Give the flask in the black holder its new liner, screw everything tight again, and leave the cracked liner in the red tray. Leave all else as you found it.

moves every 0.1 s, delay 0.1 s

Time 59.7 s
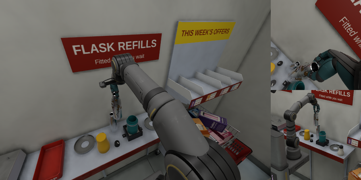C533 R477576355500600500455500590024t513519604i519557605m504554606e530551269

R425510467500488500500
R425510467500486500500
R425510467500485500500
R425510467500484501500
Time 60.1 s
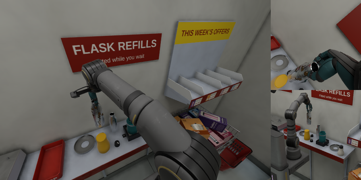C533 R454579345501600500445500584024t513519604i519557605m504554606e526551272

R425510467500484501500t503525492
R425510467500484501500
R425510467500484501500
R425511467500484501500
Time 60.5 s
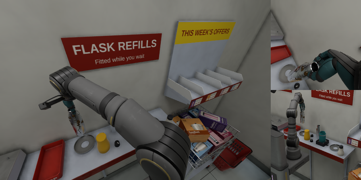C533 R431582335501600500432500573024t513519604i519557605m504554606e518552277

R425513467500485501500
R426517468499485501500
R428523469499485500500
R435533472500484500500e452525509
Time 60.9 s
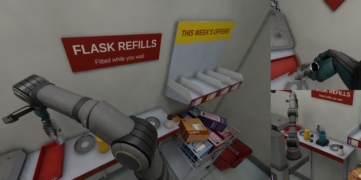C533 R408586324500600500421500561024t513519604i519557605m504554606e504556284

R445546476500484501500e462522505
R460554482500486501500
R477554489500488501500
R490544495500491501500
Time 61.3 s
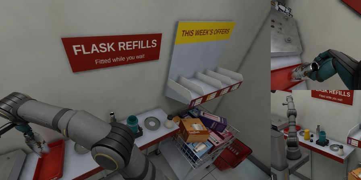C533 R392600317501600500412501548024t513519604i519557605m504554606e491563286

R498527499
hold
R501504501
hold
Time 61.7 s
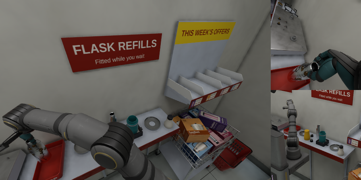C533 R390608316500600500410500543024t513519604i519557605m504554606e491564287

Rt504525492
hold
hold
hold
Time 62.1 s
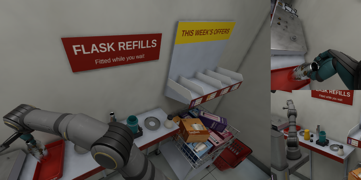C533 R390609316500600500409500542023t515519604i519557605m504553606e491564287

R502498501
hold
hold
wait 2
R501512501t501525492m500492497
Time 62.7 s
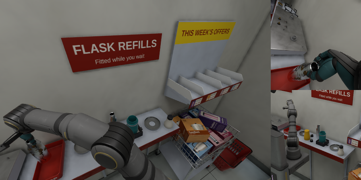C533 R390609316500600500409500543023t515519604i519557605m504553605e491564287

R501524501
R501536501
R501538501
R501532500
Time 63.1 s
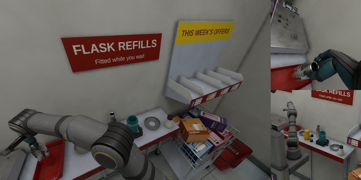C533 R390616316500600500410500543023t515519604i519557605m503553605e491564287

R501523500
R501513500
Rt500525492
hold
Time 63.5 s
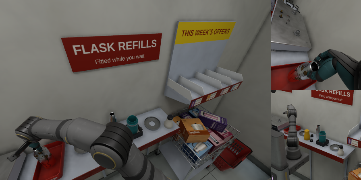C533 R390623316500600500409500542023t515519604i519557605m503553605e490565287

hold
hold
hold
Rt500513497i499491498m500496499
Rt501500500i500499500m500499500
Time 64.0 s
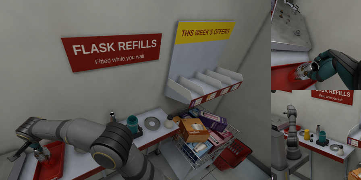C533 R390623316500600500409500543024t513519604i519557605m503553606e490565287

R501500501t500499500i500501500m500501500
Rt500499500i500502500m500502500
Rt500499500i500502500m500503500
Rt500498500i500503500m500503500
Rt499493500i500508500m500511500
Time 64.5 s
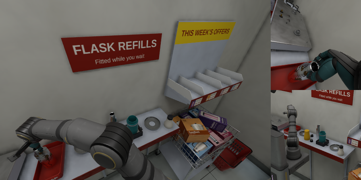C533 R390623316500600500409500543028t514517605i519559606m503556606e490565287

Rt499491500i499511500m500514500
Rt499493500i499508500m500512499
R501499501
Rt500499500
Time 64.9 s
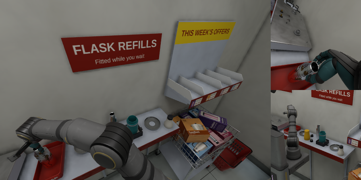C533 R390623316500600500409500543047t513509605i518569606m503568606e490565287

hold
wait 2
R501492501
R501480501
R507466505500502500500
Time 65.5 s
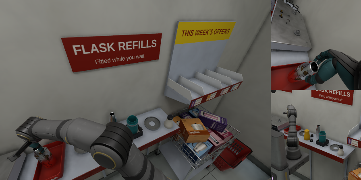C533 R390623316500600500409500542050t513508605i518570606m503571605e490565287

R519456513500507500500
R535459524500517500500
R551472535500530500500
R563487543500541500500
